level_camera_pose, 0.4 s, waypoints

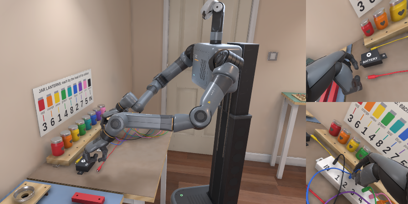R -263 549 1159, -15 99 -3, -99 -15 2, 0, tips 26 46 120, 25 63 124, 6 44 75, -13 40 66. L -250 557 829, 0 100 0, 98 0 19, 8, tips 17 -29 108, 25 -63 109, 6 -44 75, -13 -40 67. Base. Camera 617, 0 31 95, 100 -1 0
R434637540485599497401485502000t500500500i500500500m500500500r500500500 L438639457500600500598500519008t500500500i500500500m500500500r500500500 B500500500

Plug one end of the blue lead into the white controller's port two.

R435641540487599498401487502000t499507498i499490497 L437639457500600500598500519008t500501500m500499500
